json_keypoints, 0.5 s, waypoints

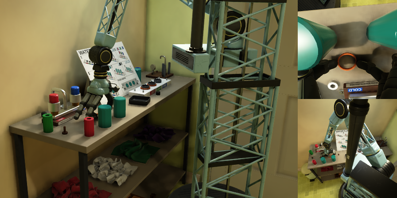R 73 603 862, -1 1 -100, -66 75 2, 52, tips 0 -39 162, 30 124 157, 0 37 163, -30 124 157. Camera -1373 762 1400, 92 -25 -30, -25 -97 3
{"arm": {"points": [74.3, 601.1, 981.6, 96.3, 575.7, 860.9, 49.0, 630.1, 862.4], "thumb": [0.0, -38.9, 162.0], "index": [30.3, 124.3, 156.9], "middle": [0.0, 36.5, 163.3], "ring": [-30.3, 124.4, 156.9]}}

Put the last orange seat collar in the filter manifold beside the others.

{"arm": {"points": [74.2, 601.5, 979.1, 89.8, 582.9, 858.6, 55.3, 623.5, 859.7], "thumb": [0.0, -36.7, 160.8], "index": [30.3, 121.3, 159.4], "middle": [0.0, 29.8, 159.3], "ring": [-30.3, 120.9, 159.9]}}
